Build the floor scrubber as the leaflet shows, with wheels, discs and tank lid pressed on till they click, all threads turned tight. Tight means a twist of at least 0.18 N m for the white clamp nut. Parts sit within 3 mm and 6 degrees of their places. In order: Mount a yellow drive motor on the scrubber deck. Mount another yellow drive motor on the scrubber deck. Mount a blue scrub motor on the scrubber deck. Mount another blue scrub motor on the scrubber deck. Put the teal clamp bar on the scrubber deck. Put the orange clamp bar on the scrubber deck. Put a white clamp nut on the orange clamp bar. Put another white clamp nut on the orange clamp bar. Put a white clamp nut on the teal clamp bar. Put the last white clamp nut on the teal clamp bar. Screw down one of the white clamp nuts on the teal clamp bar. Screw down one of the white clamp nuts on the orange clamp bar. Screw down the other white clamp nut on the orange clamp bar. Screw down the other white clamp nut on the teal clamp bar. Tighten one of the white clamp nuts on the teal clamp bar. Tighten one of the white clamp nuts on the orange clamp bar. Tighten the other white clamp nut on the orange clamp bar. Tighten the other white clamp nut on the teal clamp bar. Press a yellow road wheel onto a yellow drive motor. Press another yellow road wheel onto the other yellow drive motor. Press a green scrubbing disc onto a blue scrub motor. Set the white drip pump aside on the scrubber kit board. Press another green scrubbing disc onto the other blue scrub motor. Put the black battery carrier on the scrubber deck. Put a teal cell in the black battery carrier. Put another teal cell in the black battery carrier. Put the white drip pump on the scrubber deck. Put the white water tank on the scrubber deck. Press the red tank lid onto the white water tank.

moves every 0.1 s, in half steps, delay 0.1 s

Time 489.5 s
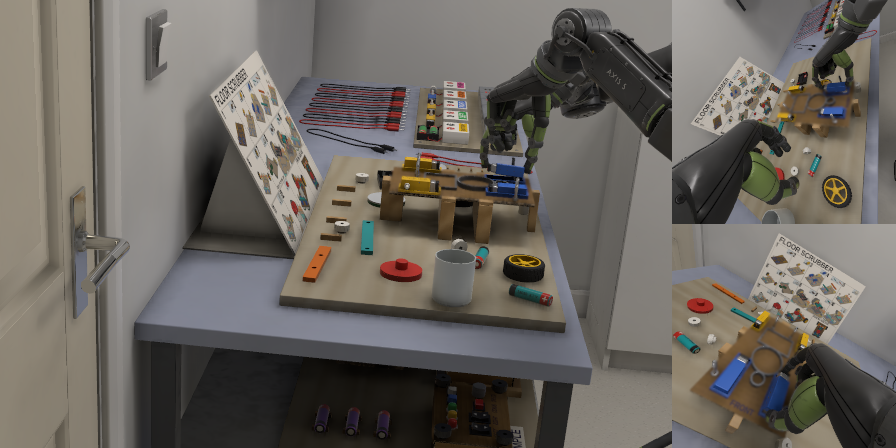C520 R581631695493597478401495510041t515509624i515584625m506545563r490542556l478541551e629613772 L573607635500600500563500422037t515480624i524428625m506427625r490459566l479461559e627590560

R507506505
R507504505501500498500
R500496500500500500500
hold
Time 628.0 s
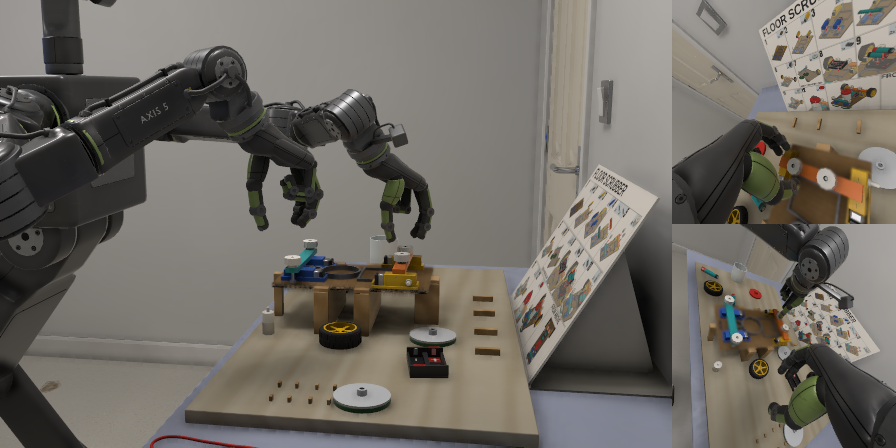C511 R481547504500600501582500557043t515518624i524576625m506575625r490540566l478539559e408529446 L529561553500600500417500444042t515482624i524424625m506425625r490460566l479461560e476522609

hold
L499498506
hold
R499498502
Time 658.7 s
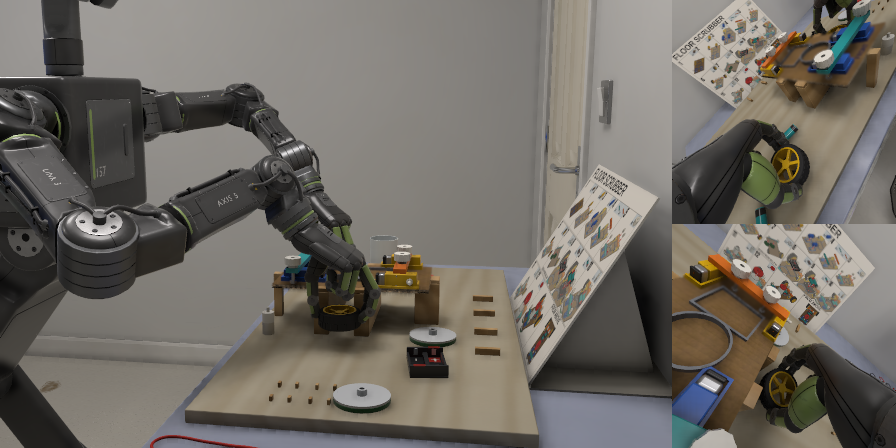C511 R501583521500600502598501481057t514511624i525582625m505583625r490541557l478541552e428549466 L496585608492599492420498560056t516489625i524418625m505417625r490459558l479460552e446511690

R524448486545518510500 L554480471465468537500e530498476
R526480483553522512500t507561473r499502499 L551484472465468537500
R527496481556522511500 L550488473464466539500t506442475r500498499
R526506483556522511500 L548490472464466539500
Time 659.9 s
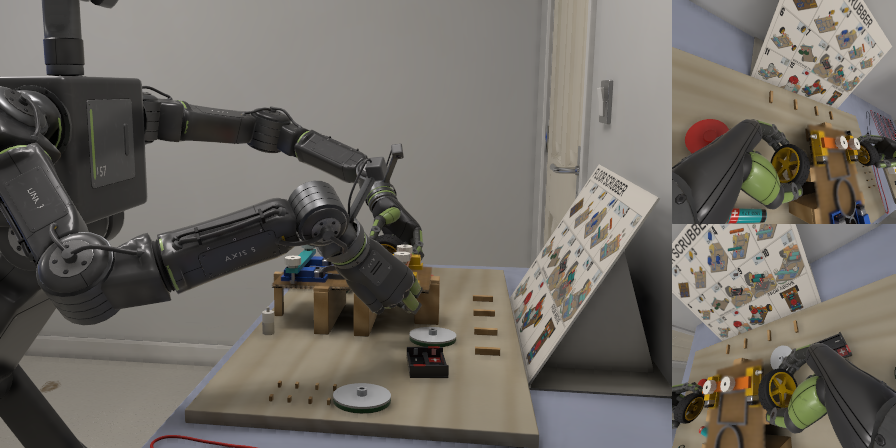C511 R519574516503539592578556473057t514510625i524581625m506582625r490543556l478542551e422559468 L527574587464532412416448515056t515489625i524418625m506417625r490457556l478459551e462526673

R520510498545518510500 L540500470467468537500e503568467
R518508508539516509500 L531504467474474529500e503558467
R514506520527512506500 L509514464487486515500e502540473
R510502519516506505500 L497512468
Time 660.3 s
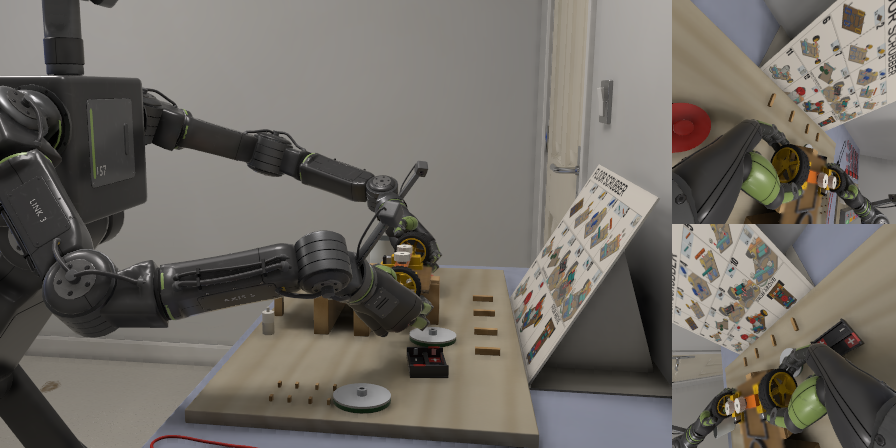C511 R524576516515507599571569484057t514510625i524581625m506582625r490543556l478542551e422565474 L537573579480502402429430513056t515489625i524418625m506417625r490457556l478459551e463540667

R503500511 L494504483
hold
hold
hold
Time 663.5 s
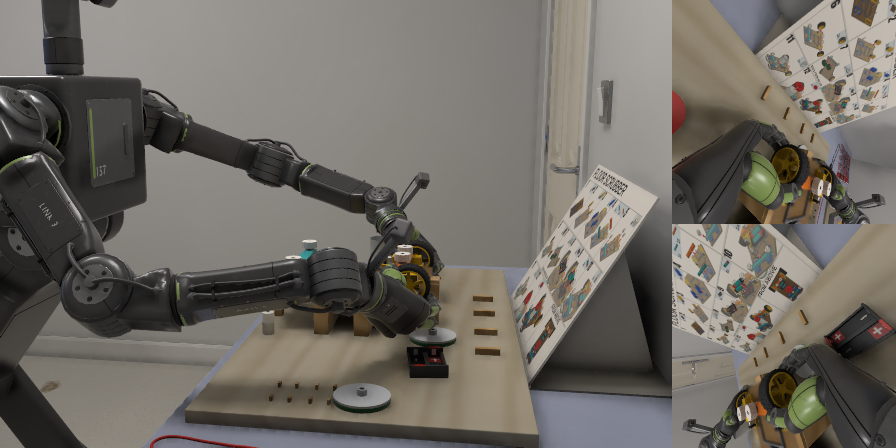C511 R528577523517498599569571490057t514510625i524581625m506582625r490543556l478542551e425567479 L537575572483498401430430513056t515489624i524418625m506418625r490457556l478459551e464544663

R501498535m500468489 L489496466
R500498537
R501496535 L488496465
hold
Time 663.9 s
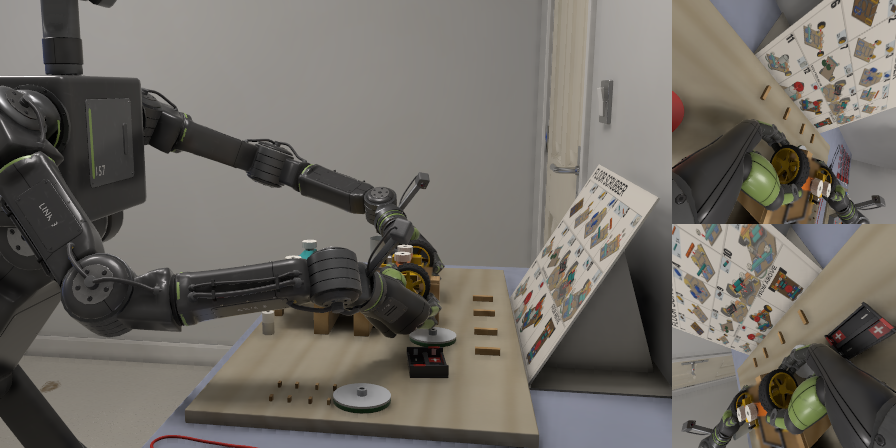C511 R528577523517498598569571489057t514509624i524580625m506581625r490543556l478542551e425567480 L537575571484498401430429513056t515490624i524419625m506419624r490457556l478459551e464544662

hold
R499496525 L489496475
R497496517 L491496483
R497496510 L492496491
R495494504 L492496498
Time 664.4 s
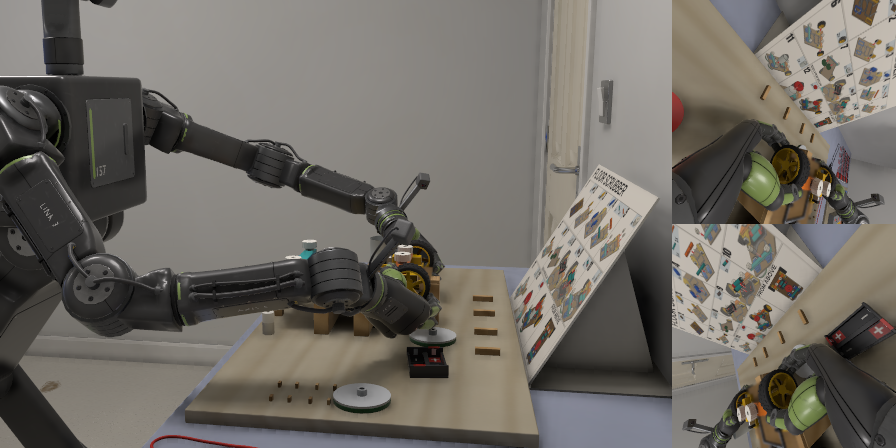C511 R528577523517498599569572490057t514509624i524580625m506581625r490543556l478542551e425567480 L537575572483497401431429514056t515490624i524419625m506419624r490457556l478459551e464544662

R494494499 L495496501
R494496494 L495496504
R495496493 L498496508
R496496491 L498498511
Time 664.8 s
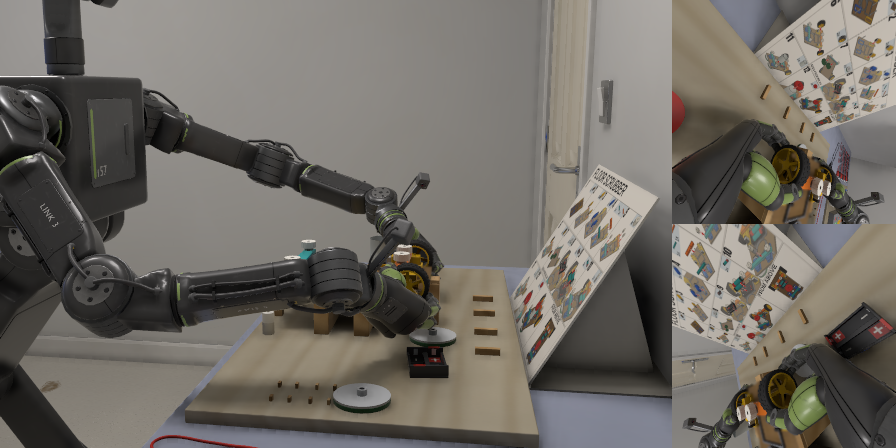C511 R527577523516498599569571490057t514509624i524580625m506581625r490543556l478542551e425567479 L536575572482497402431429514056t515490624i524419625m506418625r490457556l478459551e463544663

hold
R495496488
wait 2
R498496496t505551484i498474494m499475492 L498498503t504452486i498524496m500524494
R497496501t501518498i499491499m500491498 L498498499t501483499i499508500m500508499
Rt500499500i500501500m500501500 Lt500501500i500499500m500499500
Rt500497500i499503500m500503500 Lt500503500i499497500m500497500
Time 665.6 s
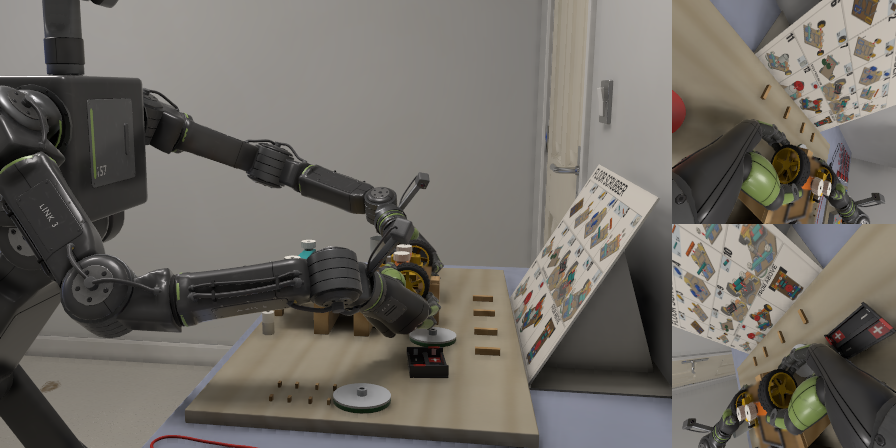C511 R527577523517498599569571490058t514509624i525580625m506581625r490543556l478542551e425567479 L536575572483497402431429514057t516491624i525419625m506418625r490457556l478459551e463544663

Rt500495499i500504500m500504500 L497496498t500504499i500495500m500495500
R498496496t501485499i499516500m500516500r500498504l501498503 L498496503t500515499i499483500m500483500r500502504l500500503
R493494473t501488500i499518500m500519500r500499503l500499503 L502494529t500512499m500484500r500501503l500501503
R489490447t501495500i499509500m500510500r500498507l501498505 L507490552t500506500i499494499m500493500r500502506l501502506
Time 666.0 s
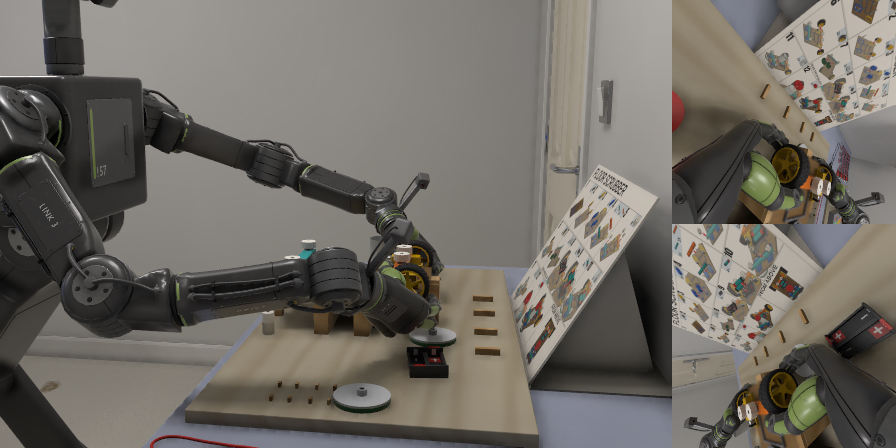C511 R527576523516497599570571491073t514501624i524589626m506589626r490543557l478541552e425567479 L536575572482497402431429514073t515498624i524410626m506410625r490458557l478459552e463544663

R490474446t500502501i500498500m500498500r500499504l500499503 L507474552t500499501m500502500r500500504
R492460461t500504501r500500504 L505460540t500497501i500503500m500504500r500500504l500500503
R495470481r500500502l500500502 L501468522r500500502l500500502e500478512
R497488494r500500502 Lt500498500r500500502l500500502
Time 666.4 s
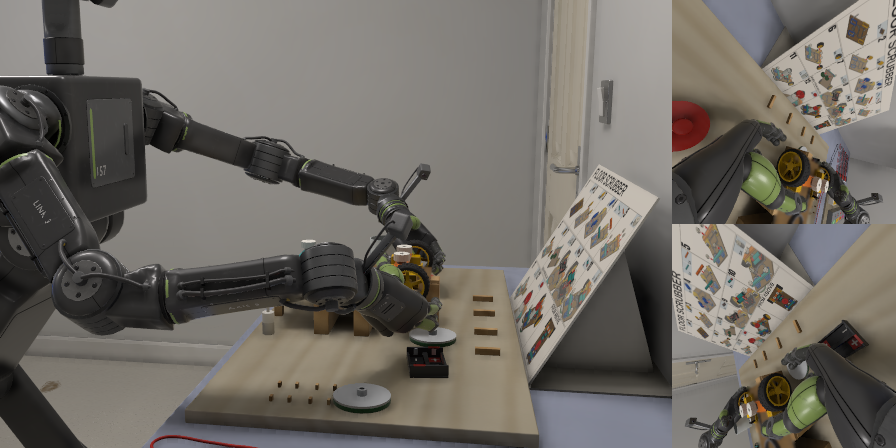C511 R526572513516497599570571491085t515497625i524596626m506597626r490541563l478539556e424564475 L538571582482497402431429514084t515504624i523404625m506404625r490459563l479461557e461542667

Rr500500502l501500502
Lr500501502
Rr500499501l501500501
hold
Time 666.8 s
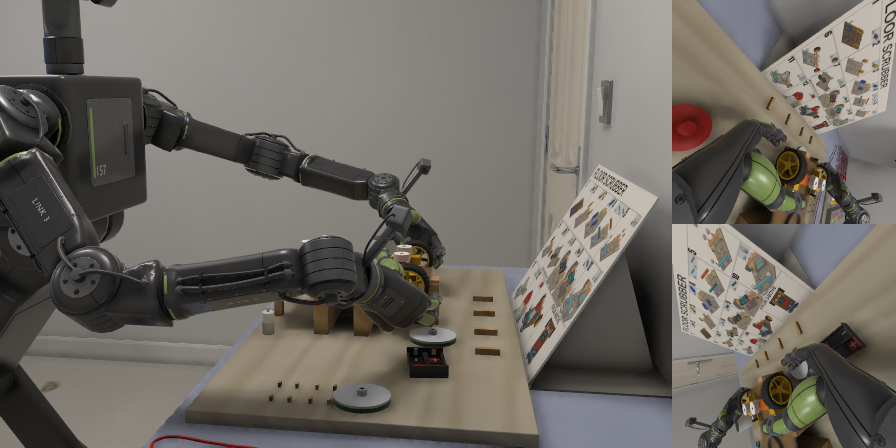C511 R526571512516497599570571491083t515498625i524595626m506596626r490541565l479539559e424564474 L538569583482497402431429514082t516502624i524405626m506404625r490459566l479461559e462540668

R499490502495496497500 L494490503504504493500
R504480505485488489500 L486478508511512485500
R510468510474478481500 L477464512519522474500
R514458515465472473500 L469456517525530464500
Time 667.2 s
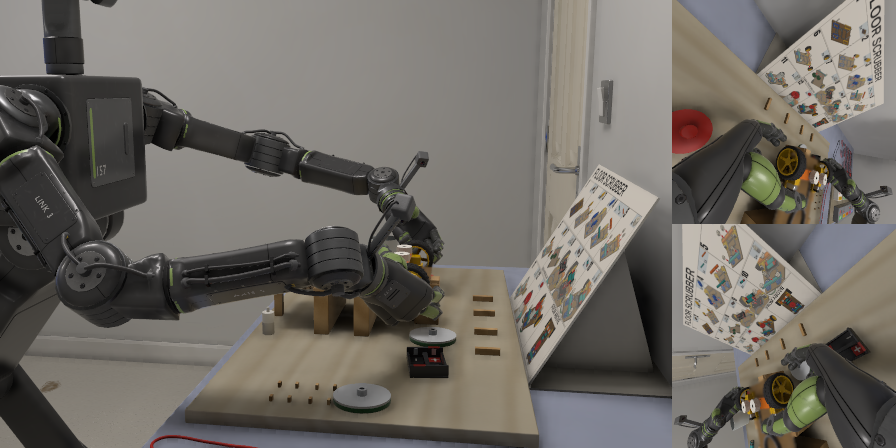C511 R526568512510504599574567490083t515498625i524595626m506596626r490540566l479539559e426562474 L536567584477504403426434515082t515502624i524405626m506404625r490460566l479461559e461539669

R518450517456466468500 L465448521528536459500
R517446519455464467500 L462444522529538457500
R516446521456464465500 L461444519531536458500
R516446521456464465500 L459444518531536458500
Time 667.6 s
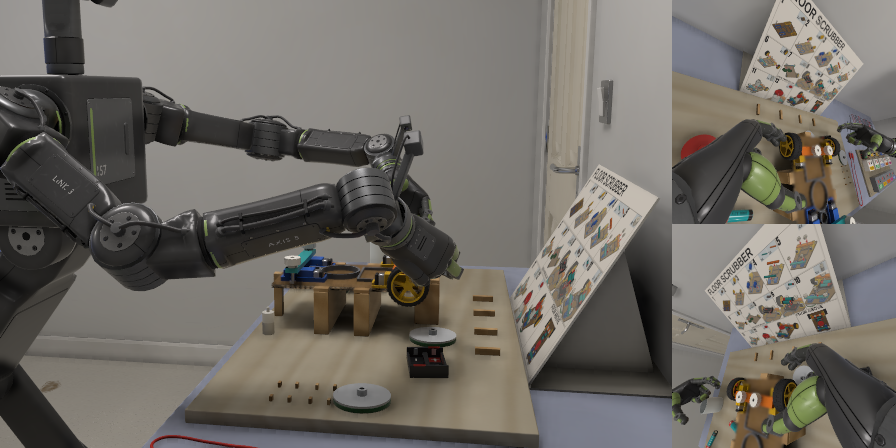C511 R530559516490535593589545493083t515498625i524595626m506596626r490540566l479539559e436551476 L528557589459534416414455524082t515502624i524405626m506404625r490460566l479461559e461531674

R515448522455466467500 L458446517529538457500
R515448522456466465500 L458446517529538457500
R512448523456464465500 L459446515531536458500e492454514
R512448523455464467500 L459446515531536458500
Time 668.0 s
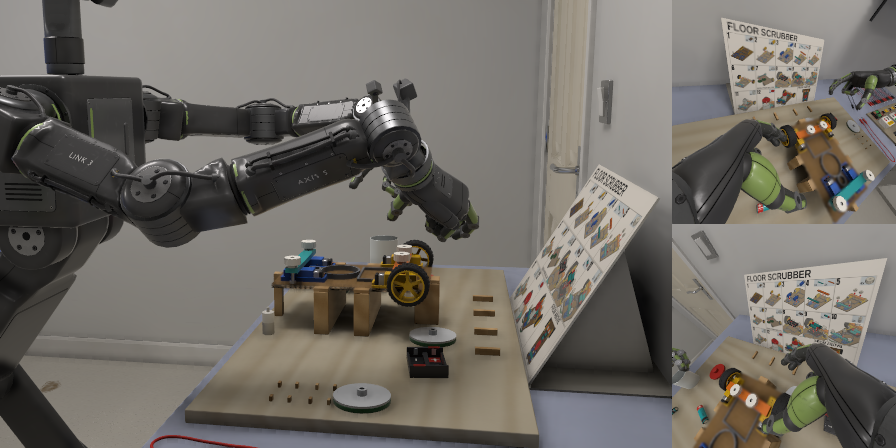C511 R533550520481568571598520508083t515498625i524595626m506596626r490540566l479539559e445537480 L520547594455566439411477540082t515502624i524405626m506404625r490460566l479461559e459522678

R510450522458466469500 L456446516531538458500
R510456519461470471500 L454446515529538457500
R507466516470476476500 L454448515528536459500
R503476511479484484500 L453448514530536460500
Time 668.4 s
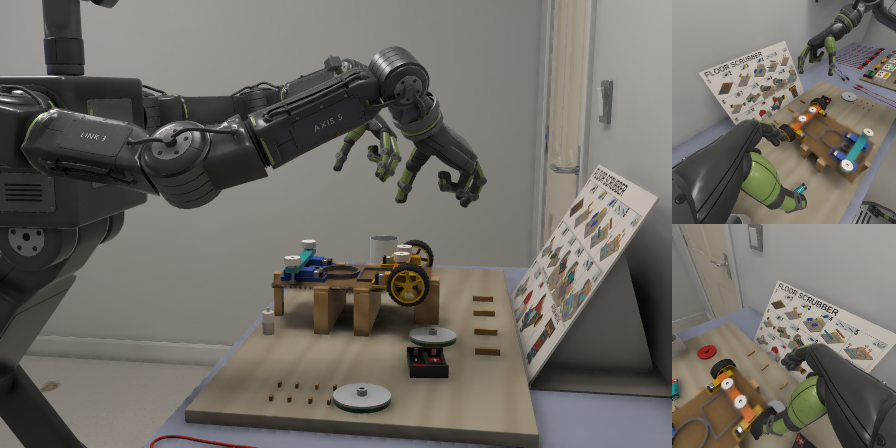C511 R536541524484590542596504528083t515498625i524595626m506596626r490540566l479539559e451526486 L511537599468589468420493560082t515502624i524405626m506404625r490460566l479461559e456513681

R499486506487490490500 L454452512530536460500
R497494501 L458454513528534463500
L463462511522528469500
L473474507516520477500
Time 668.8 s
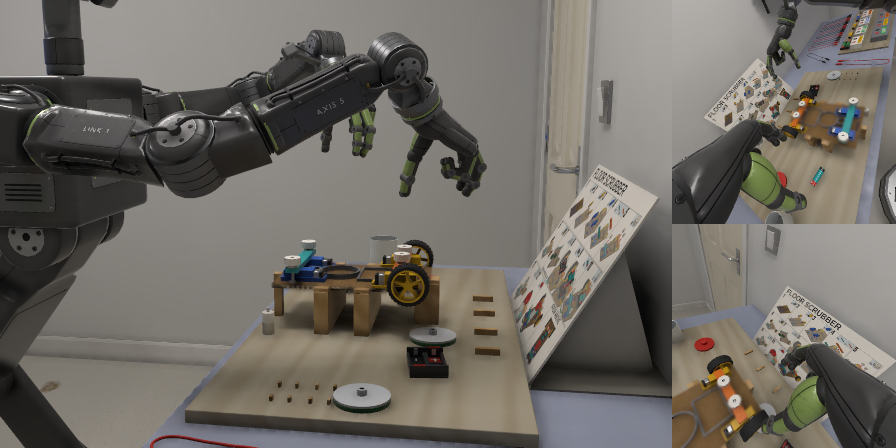C511 R537539525487593533594501534083t515498625i524595626m506596626r490540566l479539559e452523488 L503528604492599494437500578082t515502624i524405626m506404625r490460566l479461559e453508684

L484484504510512487500
L492492502505504496500
hold
hold
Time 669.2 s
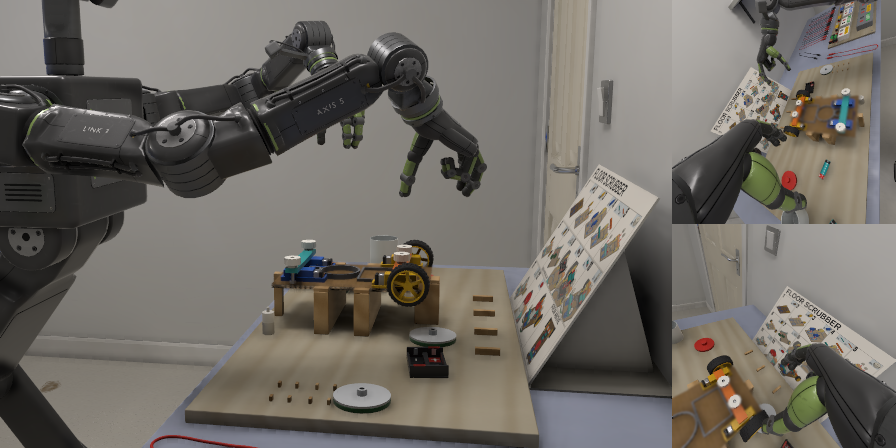C511 R537539525487593534594500534083t515498625i524595626m506596626r490540566l479539559e452523488 L501526605500600500443500582082t515502624i524405626m506404625r490460566l479461559e452506685

hold
hold
L496498495
R495498497
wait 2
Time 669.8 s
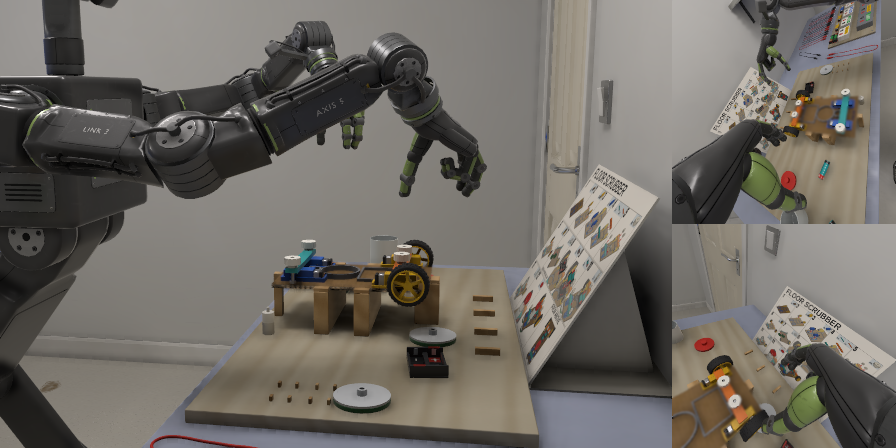C511 R537539525487593534594500534083t515498625i524595626m506596626r490540566l479539559e452523487 L500526605500600500443500582082t515502624i524405626m506404625r490460566l479461559e452506685

hold
R498502499 L497502498
R498514499e501510498 L497514498e500512500
R496530500e499528497 L498530499e500530500
R497544498e500544500 L497544501e500546500
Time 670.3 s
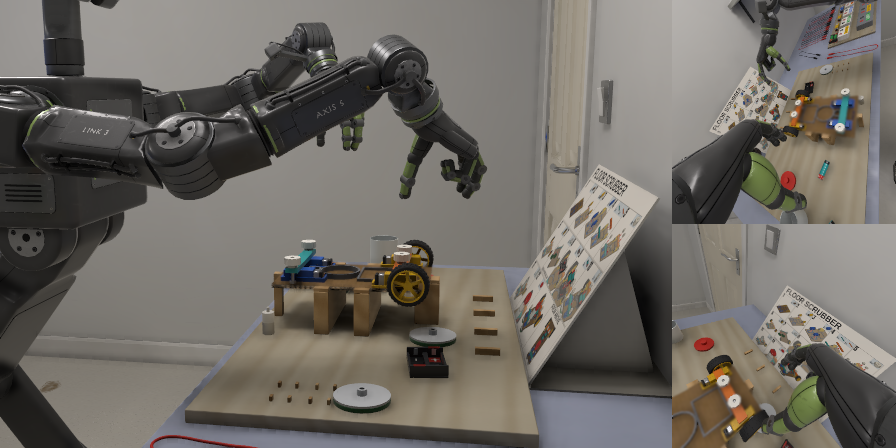C511 R537540525487593534594500534083t515498625i524595626m506596626r490540566l479539559e451524487 L500527604500600500443500582082t515502624i524405626m506404625r490460566l479461559e451507685

R498550499e501550503 L497550498e500550500
R498554499e501554503 L497554498e500552500
R497546501e501548503 L498546499e501548498
R496542500e501544503 L498542499e501546498
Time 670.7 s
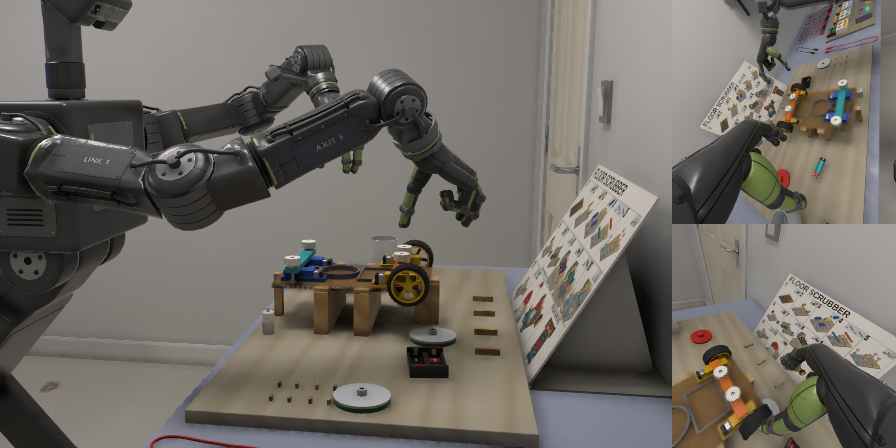C511 R537552525487593534594500534083t515498625i524595626m506596626r490540566l479539559e451535487 L500539605500600500443500582082t515502624i524405626m506404625r490460566l479461559e451517685

R497534498e501540503 L498534499e504542498
R497518498e502526504 L497518498e505530496
R498504499 L497504498e505514496
Le500498500
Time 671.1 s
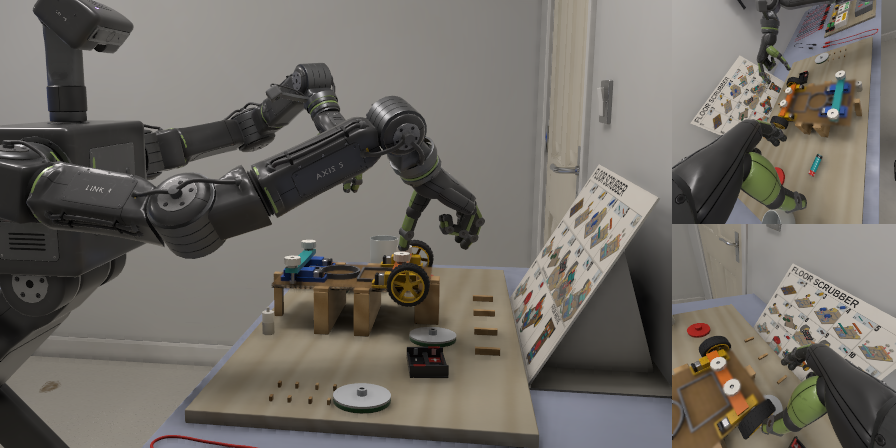C511 R537559525487593534594500534083t515498625i524595626m506596626r490540566l479539559e451543487 L500546605500600500443500582082t515502624i524405626m506404625r490460566l479461559e452526685

hold
hold
hold
Rm500499500
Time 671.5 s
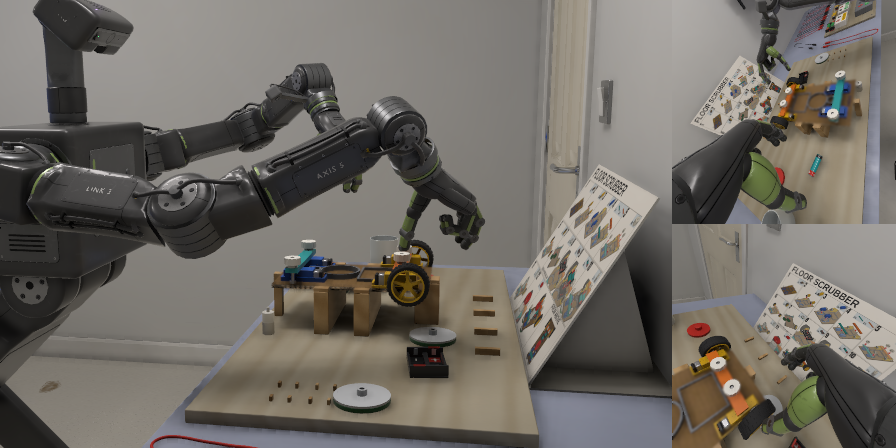C511 R537559525487593534594500534083t515498625i524595626m506596626r490540566l479539559e452543487 L500546605500600500443500582082t515502624i524405626m506404625r490460566l479461559e451526685

Rt500498500i498503500m499487498
Rt500494499i495507499m499463484
Rt500492498i493508498m499455465
Rt501492498i494506498m501466455
Ri498504499m501485468
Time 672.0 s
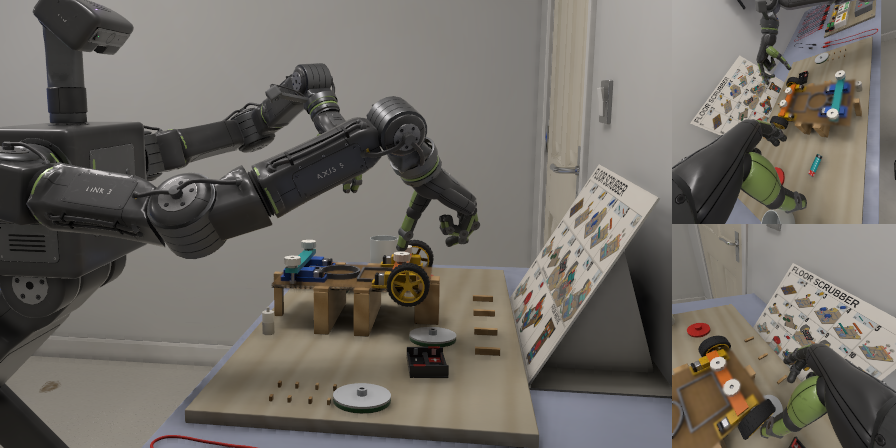C511 R537559525487593534594500534072t515493624i519602625m505558608r490540566l479539559e452543487 L500546605500600500443500582082t515502624i524405626m506404625r490460566l479461559e451526685

Rt500497500i498502500m501496489
Rm500499495
hold
hold
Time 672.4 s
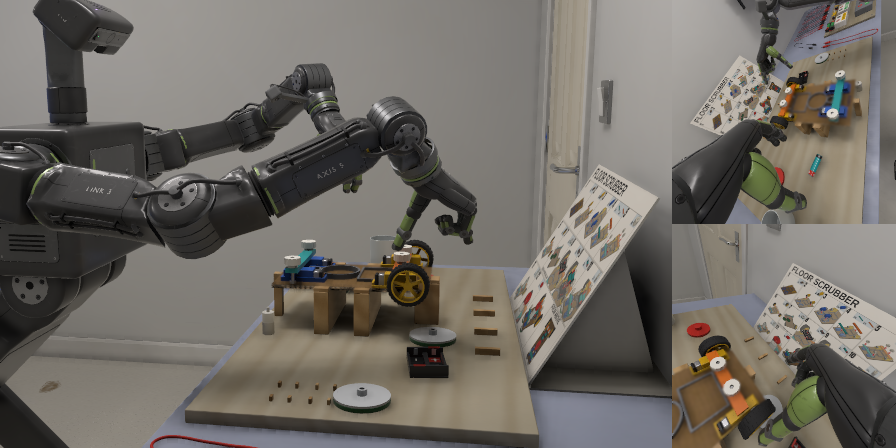C511 R537559525487593534594500534073t515487623i515606624m506544578r490540566l479539559e452543487 L500546605500600500443500582082t515502624i524405626m506404625r490460566l479461559e451526685

hold
hold
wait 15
R506520473501500498500t500509502i500488502
R515544451t500514501i500482498
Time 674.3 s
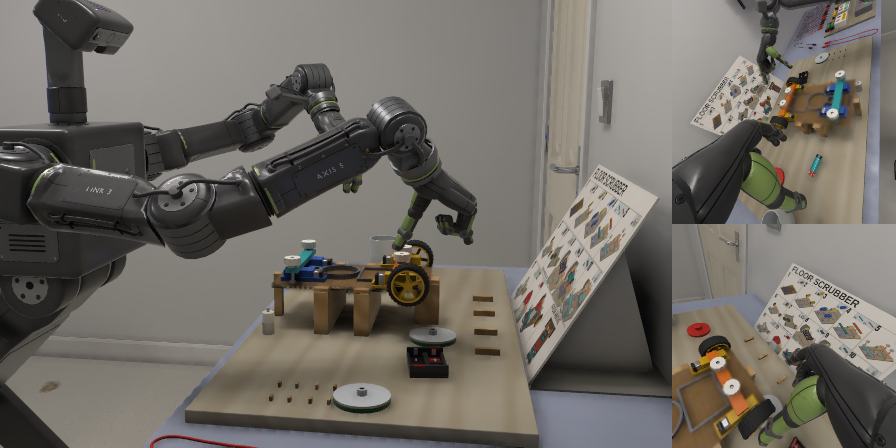C511 R537560524488593534594500534072t515488623i515605624m506544575r490540566l479539559e452543487 L500546605500600500443500582082t515502624i524405626m506404625r490460566l479461559e451526685

R513578457t500514501i500485496
R505598484i500487485
R495602509i501489485
R488586525t500501497i501490489
